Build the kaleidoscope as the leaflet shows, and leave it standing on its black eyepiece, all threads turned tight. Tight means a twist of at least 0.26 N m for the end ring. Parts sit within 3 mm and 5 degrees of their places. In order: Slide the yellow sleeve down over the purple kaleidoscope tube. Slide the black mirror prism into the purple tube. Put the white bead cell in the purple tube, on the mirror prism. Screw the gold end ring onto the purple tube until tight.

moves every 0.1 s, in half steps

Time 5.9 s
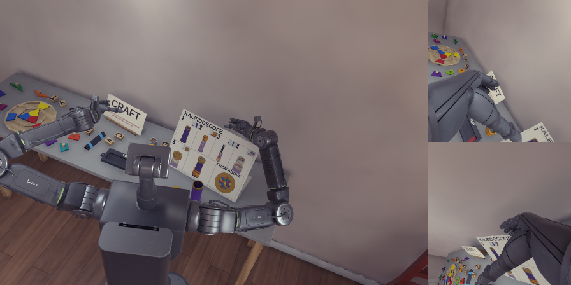C546 R548746517406519527533541585081t513490603i518589604m503590605r489590602l476588586e599777429 L430728505574536556566474429080t513510603i518411604m503411605r489410602l476412586e359715411

R500498498 L500498498
R498496498 L498496498
R498486498e500488500 L498488498e500488500
R498474498e500474500 L498474498e500474500
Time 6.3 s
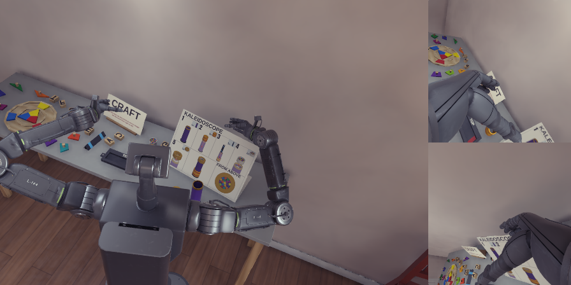C546 R548745518406519527533541585081t513490603i518589604m503590605r489590602l476588586e599777429 L430727505574536556566474429080t513510603i518411604m503411605r489410602l476412586e359714411

R500458496e500460500 L500458496e500458502
R500446496e500450502 L500446496e502448500
R500436498e498446506 L500438496e502444500
R500436498e498444506 L498436498e502442500
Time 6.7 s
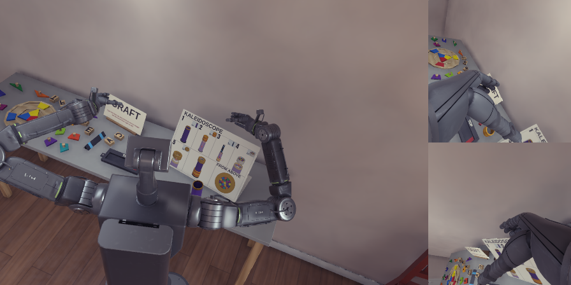C546 R548736517406519527533541585081t513490603i518589604m503590605r489590602l476588586e599769429 L430718504574536556566474429080t513510603i518411604m503411605r489410602l476412586e360706411

R498438498e498444506 L498438498e502442500
R498442498e500444502 L498442498e502444500
R498448498e500448500 L500448498e500448502
R500448498e500448500 L500448498e500448502
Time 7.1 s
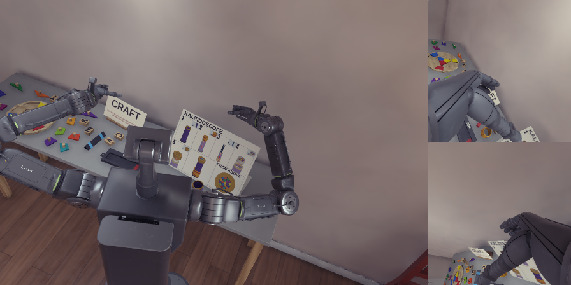C546 R548726517406519527533541585081t513490603i518589604m503590605r489590602l476588586e599759430 L430708505574536556566474429080t513510603i518411604m503411605r489410602l476412586e360697411

R500448498e500450500 L500448498e500448502
R500446498e500448500 L498446498e500448500
R500448498e500450500 L498448498e500448500
R500450496e500450500 L498450496e500448500
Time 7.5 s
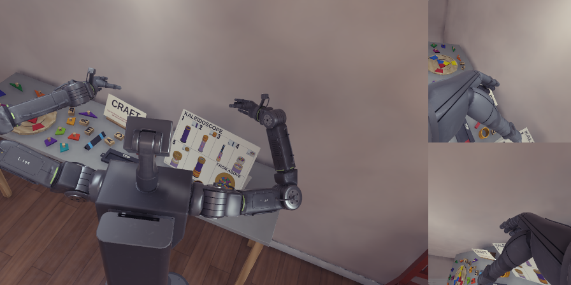C546 R548717518406519527533541585081t513490603i518589604m503590605r489590602l476588586e599750430 L430699505574536556566474429080t513510603i518411604m503411605r489410602l476412586e360688411

R500448496e500450500 L500448496e500448500
R498448498e500450500 L500448496e500448502
R498446498e500448502 L498448498e500448502
R498450498e500450500 L498452498e500448502
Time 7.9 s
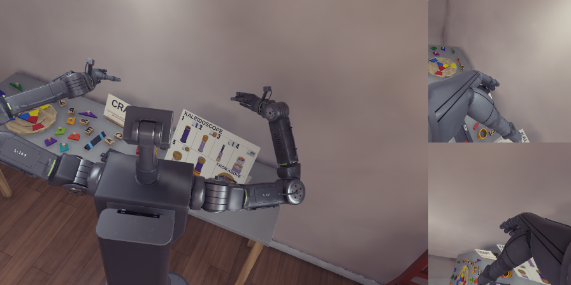C546 R548708518406519527533541585081t513490603i518589604m503590605r489590602l476588586e599741430 L430690505574536556566474429080t513510603i518411604m503411605r489410602l476412586e360679411

R500460498e500454494 L498460498e498452504
R500474498e500468494 L500474498e498466504
hold
hold
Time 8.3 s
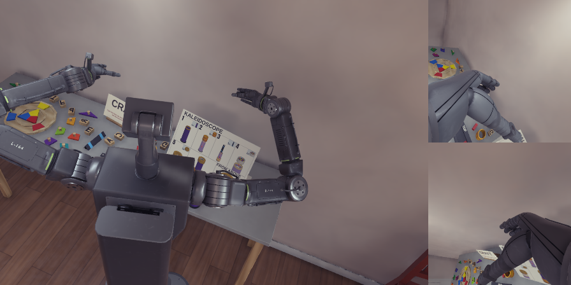C546 R548704518406519527533541585081t513490603i518589604m503590605r489590602l476588586e599735429 L430687505574536556566474429080t513510603i518411604m503411605r489410602l476412586e359673412

hold
hold
L498496496
hold
L498498496 B500502498
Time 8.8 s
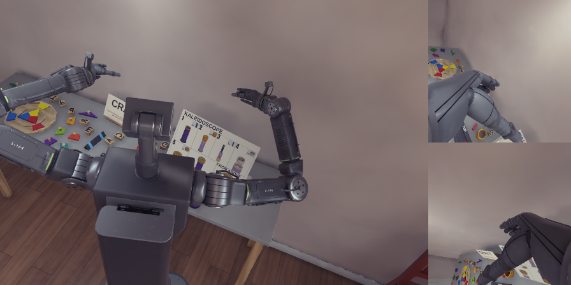C546 R548704518406519527533541585081t513490603i518589604m503590605r489590602l476588586e599735429 L430686505574536556566474429080t513510603i518411604m503411605r489410602l476412586e359673412

R498498496 B500508493
B501518484
B501528474
B502538465
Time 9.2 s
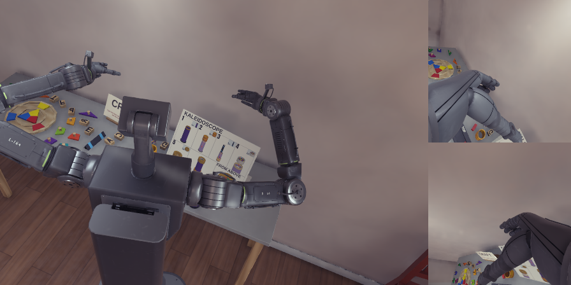C546 R548705515407518532536541583081t513490603i518589604m503590605r489590602l476588586e594735424 L430686507576537553563474427080t513510603i518411604m503411605r489410602l476412586e353673417

B503546458
B503554451
R498498500 B504559445
B505564441
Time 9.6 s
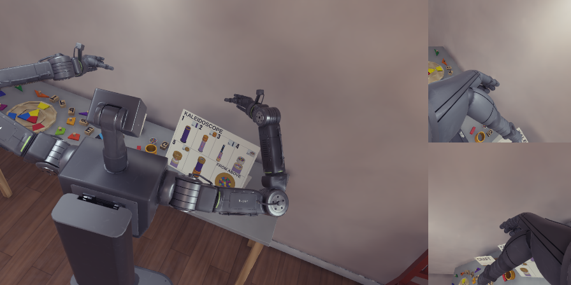C546 R542704507412519544548541578081t513490603i518589604m503590605r489590602l476588586e576735411 L424686515583536542552474419080t513510603i518411604m503411605r489410602l476412586e337673437

B505566439
B505568438
B505567438
B505565440
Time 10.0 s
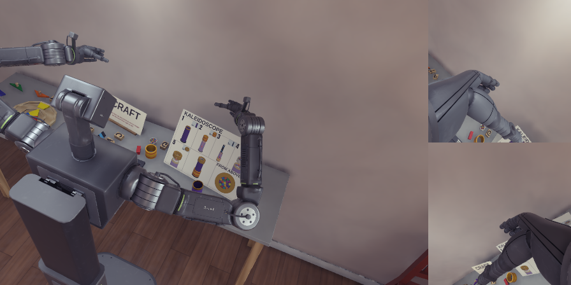C546 R534704497422519559561541568081t513490603i518589604m503590605r489590602l476588586e550735397 L419686528589536526536474411080t513510603i518411604m503411605r489410602l476412586e320673466

B504561443
B504557448
B503550454
B503543461
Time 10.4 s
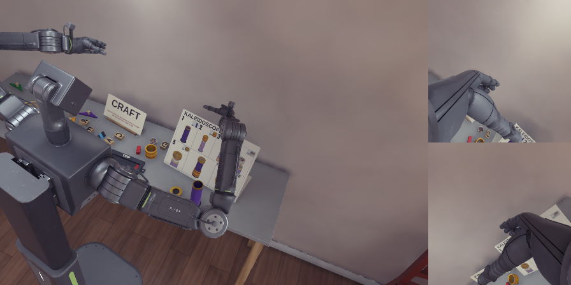C546 R526704491432519571571541557081t513490603i518589604m503590605r489590602l476588586e526735389 L416686539592536512522474406080t513510603i518411604m503411605r489410602l476412586e310673493

B502534469
B501524477
B500513487
hold
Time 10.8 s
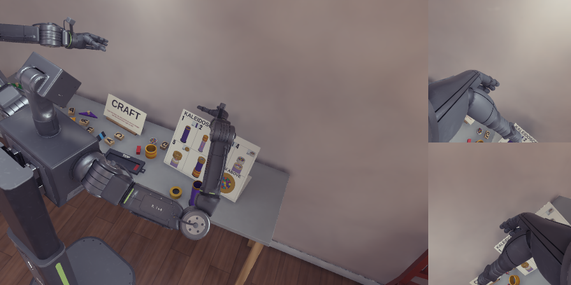C546 R521704489437519575575541552081t513490603i518589604m503590605r489590602l476588586e515735386 L416687544593536505515474405080t513510603i518411604m503411605r489410602l476412586e306672506

hold
hold
hold
hold
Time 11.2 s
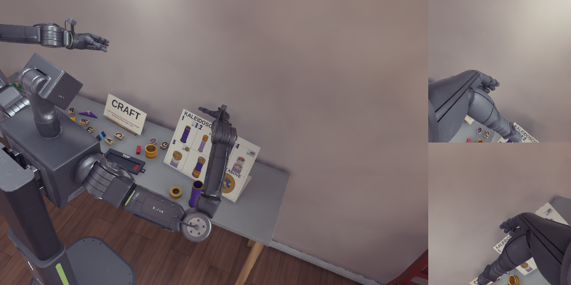C546 R523704488437518575575541552081t513490603i518589604m503590605r489590602l476588586e515735386 L417686543593537505515474405080t513510603i518411604m503411605r489410602l476412586e306673506

hold
hold
hold
hold
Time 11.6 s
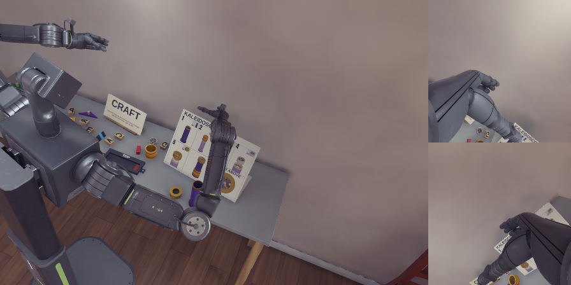C546 R522704488437519575575541552081t513490603i518589604m503590605r489590602l476588586e515735386 L417686544593536505515474405080t513510603i518411604m503411605r489410602l476412586e306673506

R496516510498502510500t500504501i500496501m500496500r500496500l500497502
R487538526495504522500i500495501m500495500r500495500
R474572545487510540500i500495501m500495500r500495500l500497502
R460596559480516551500t500506501m500499500r500497500l500497501
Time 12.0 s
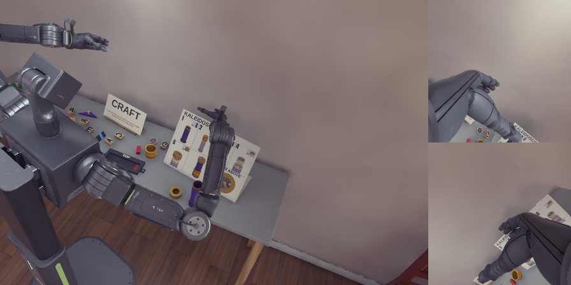C546 R521710492437514576571551549079t513493604i518584605m503585605r490585602l476585587e515737388 L417686543593536505515474405080t513510603i518411604m503411605r489410602l476412586e306673506

R449616568474518555500t500517502i500492501m500497500l500498501
R441624570472518549500t500504501i500498500m500499500
R437628570475514537500t500511501i500494501m500495500
R435628568475510523500t500492498i500504499m500499500
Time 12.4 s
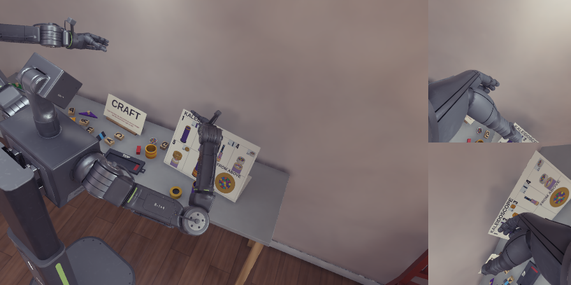C546 R512730504442508581556576533065t513503606i518579606m503583605r490584602l476583588e513745395 L417686544593536505515474405080t513510603i518411604m503411605r489410602l476412586e306673506

R434628566480506505500
R432628563482502489500
R430628559487500473500m500501500
R430628557489498462500t500499500
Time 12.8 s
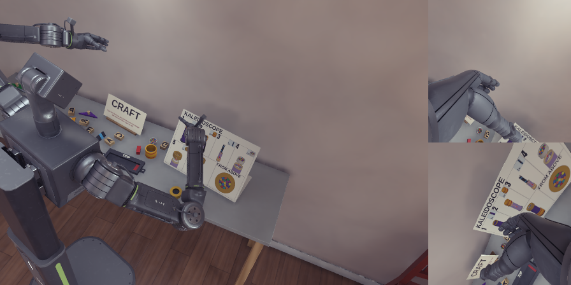C546 R500753516444518581558578523074t513496604i518583605m503582605r490584602l476583588e509754404 L417686544593536505515474405080t513510603i518411604m503411605r489410602l476412586e306673506

R428628553494496450500
R428628551496494438500
R426630547499492430500
R424630543501492424500e434564544
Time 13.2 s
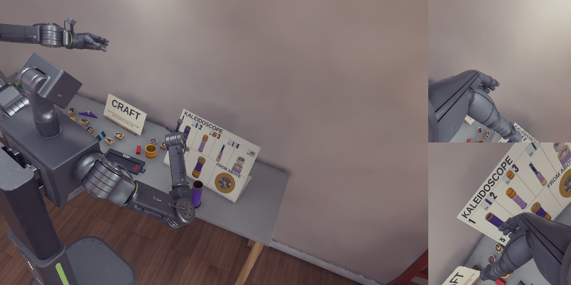C546 R489776525451538578580556523074t513496604i518583605m503583605r490584602l476583588e501765413 L417686544593536505515474405080t513510603i518411604m503411605r489410602l476412586e306673506

R422634539503494424500e424566539
R423634533505496426500e415568535
R421634525504496434500e405566528
R421632517504496444500e403560522
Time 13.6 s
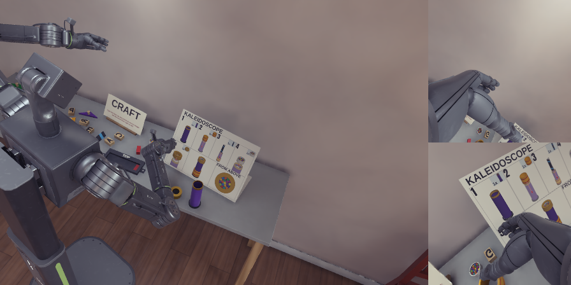C546 R476800532468554578595517527074t513496604i518583605m503583605r490584602l476583588e487776419 L417686544593536505515474405080t513510603i518411604m503411605r489410602l476412586e306673506

R432614507503498462500e415546517
R448592500503498478500
R470556497
hold
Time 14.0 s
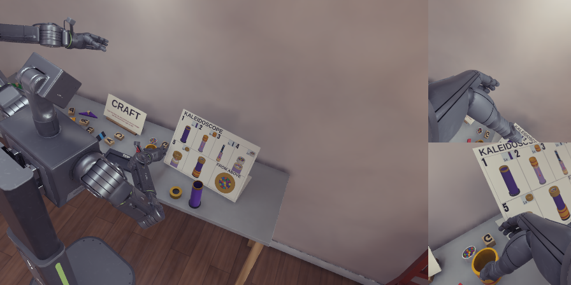C546 R466817533476557579596500529074t513496604i518583605m503583605r490584602l476583588e475783421 L416686544593536505515474405080t513510603i518411604m503411605r489410602l476412586e306673506

R498508496
hold
hold
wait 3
R502496496
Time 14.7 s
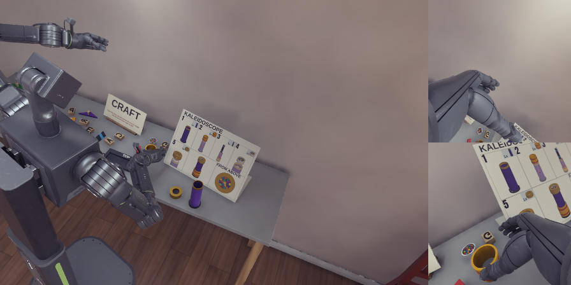C546 R466818533476557578596500529074t513496604i518583605m503583605r490584602l476583588e475783421 L417686544593536505515474405080t513510603i518411604m503411605r489410602l476412586e306673506

hold
hold
hold
R494516510
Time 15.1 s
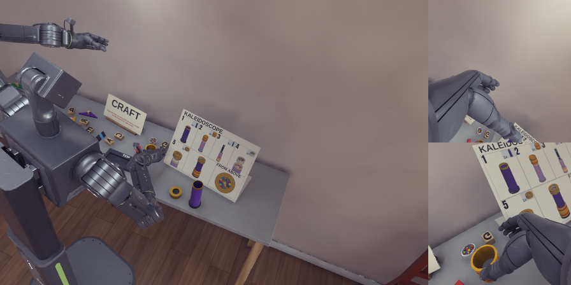C546 R466818533476557578596500529074t513496604i518583605m503583605r490584602l476583588e475783421 L417686544593536505515474405080t513510603i518411604m503411605r489410602l476412586e306673506

R487534524500498500500
R483546531
R485548531t500503500i500496500m500497500r500498500
R487544528t500506500i500494500m500495500r500495500l500498501
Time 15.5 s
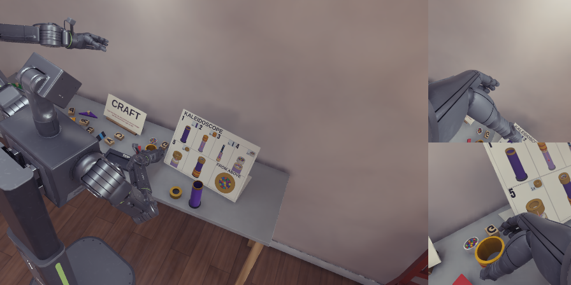C546 R463826539476557578595500530070t513498604i518580605m503581605r490582602l476583588e470784426 L417686544593536505515474405080t513510603i518411604m503411605r489410602l476412586e306673506

R491538522i500494500m500495500
R495524514t500505500i500494500m500495500r500495500l500498501
Rt500505500i500494500m500495500r500495500l500497501
R500502500t500506500i500494500m500495500r500495500l501496501
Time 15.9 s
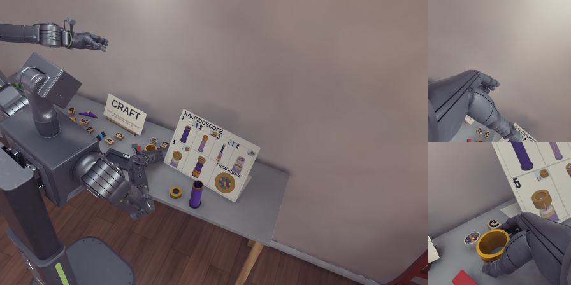C546 R462830541476557578595500530057t513504604i518573605m503575605r490576602l476579590e466784430 L417686544593536505515474405080t513510603i518411604m503411605r489410602l476412586e306673506

Rt500505500i500494500m500495500r500495500
Rt499500500i500499500m500495500r500495500l500495501
Rm500495500r500495500l500491501
Rt500506500i500497500m500499500r500494500
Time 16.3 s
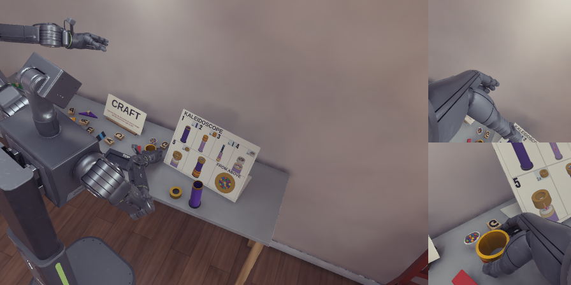C546 R462830541476557578595500530055t513504604i518572605m503571605r490570602l477571591e466784430 L417686544593536505515474405080t513510603i518411604m503411605r489410602l476412586e306673506

Rt501515500i500494500m500499500r500496500
Rt501521498i500491499m500498499
R500494498t501520498i500490499m500496499r500497500e510496502
R500476498i500489499m500494499l500499500
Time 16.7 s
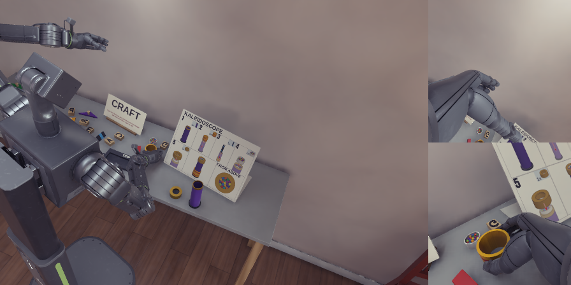C546 R462830541476557578596500530052t513507604i518572605m503572605r490568602l477568591e466784430 L416686544593536505515474405080t513510603i518411604m503411605r489410602l476412586e306673506

R504454496
R517430481500502500500
R535414463500504500500t500519498
R562406444500508500500e566486442
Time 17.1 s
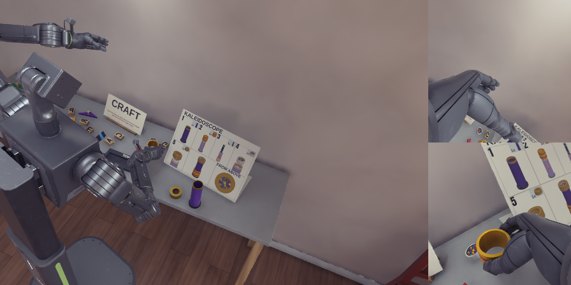C546 R466818538477558578596500528052t513507605i518572605m503571605r490566602l477568591e471783426 L416686544593536505515474405080t513510603i518411604m503411605r489410602l476412586e306673506

R589408433500512500500e576478435
R607412428502516500500e579472433
R615416426502516500500e577466431
R619418426502514500500e577458429
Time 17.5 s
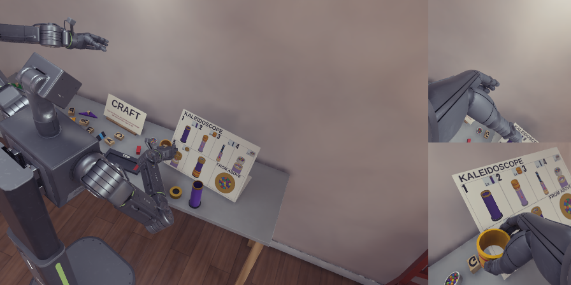C546 R484803526484558580598500520051t512508604i518572605m503571605r490565602l477568591e485779415 L417686544593536505515474405080t513510603i518411604m503411605r489410602l476412586e306673506

R619420424e579446425
R621422420500502500500t502518498i499488499e581432417
R619426416500494500500e581416409
R617430410500486500500e580396399
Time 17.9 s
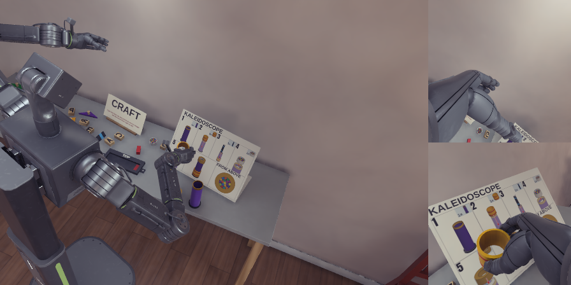C546 R504790513484558580598500519051t512508604i518572605m503571605r490565602l477568591e499768401 L417686544593536505515474405080t513510603i518411604m503411605r489410602l476412586e306673506

R614438404500478500500e572380391
R608448392500470500500e558364384
R594464381502466500500e540358385
R569490368502468500500
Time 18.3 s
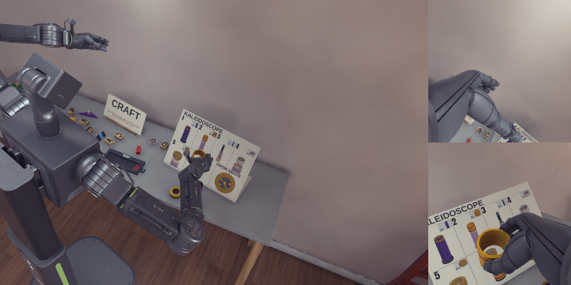C546 R522783494470557576593500536051t513508604i518572605m503571605r490565602l477568591e509746381 L417686543593536505515474405080t513510603i518411604m503411605r489410602l476412586e306673506

R541516363502472500500
R508534382500480500500
R487542409
R482532447
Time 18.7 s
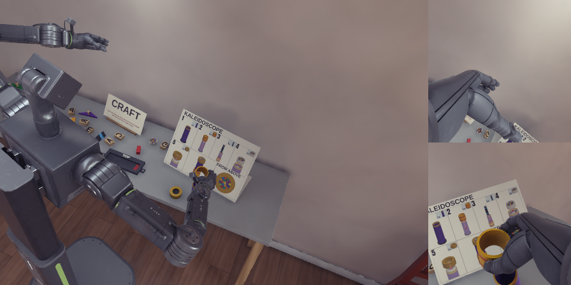C546 R524788475462557573589500546051t513508604i518572605m503571605r490565602l477568591e507733366 L417686543593536505515474405080t513510603i518411604m503411605r489410602l476412586e306673506

hold
hold
hold
hold
hold
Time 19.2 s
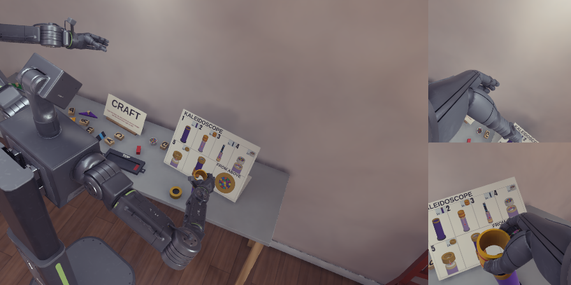C546 R523789473462557573589500546051t513508604i518572605m503571605r490565602l477568591e506733364 L417686544593536505515474405080t513510603i518411604m503411605r489410602l476412586e306673506

hold
R496498500
R494500500
hold
hold
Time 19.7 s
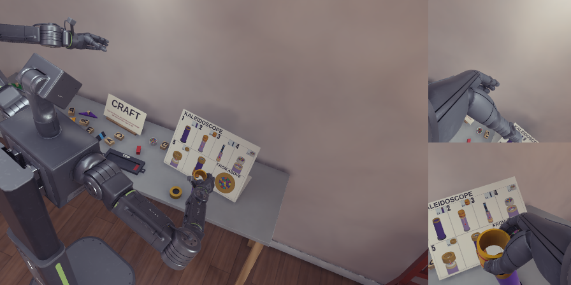C546 R523789473462557573589500546051t513508604i518572605m503571605r490565602l477568591e506734364 L417686543593536505515474405080t513510603i518411604m503411605r489410602l476412586e306673506

hold
R498496500492500496500
R498496498486500491500
R498496498480500487500
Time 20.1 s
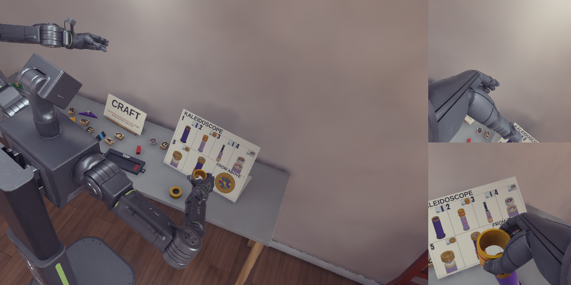C546 R523789474463560571589500546051t513508604i518572605m503571605r490565602l477568591e507732365 L417686543593536505515474405080t513510603i518411604m503411605r489410602l476412586e306673506

R498498496476500487500
R496496496474500487500
R496496496474500487500t503518498i498487500
R494498496476500487500
